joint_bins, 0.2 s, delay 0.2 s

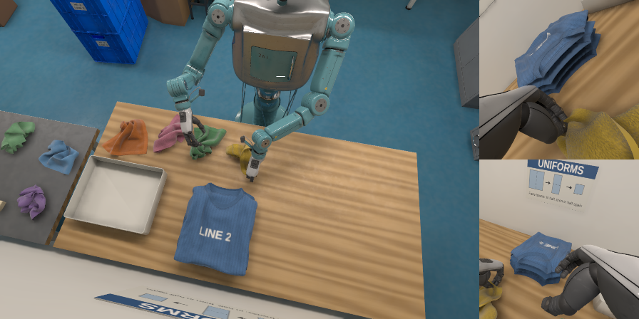R joints 29 25 3 114 44 -86 27, 530 -243 1002, 11 48 -87, 99 -6 9, 50, tips 15 14 124, 21 79 125, 4 79 125. L joints 56 -1 -64 58 17 -65 53, 582 -9 798, -7 0 -100, -100 6 7, 1, tips 17 -41 123, 22 -57 125, 5 -58 124. Torso joints 321. Base. Camera 980 19 1982, -36 -8 -93, -19 98 -1

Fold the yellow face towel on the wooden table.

127 127 130 128 131 129 128 133 128 128 128 128 128 128 128 128 128 129 133 130 144 128 116 129 0 128 128 128 128 128 128 128 128 128 128 128 128 128
